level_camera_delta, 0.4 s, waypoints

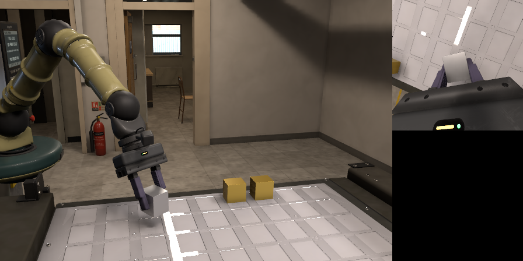R -96 363 730, 32 89 -31, -71 1 -70, 42. Camera 419, 0 26 96, 100 0 0

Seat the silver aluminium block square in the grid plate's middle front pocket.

R569488553498450496490
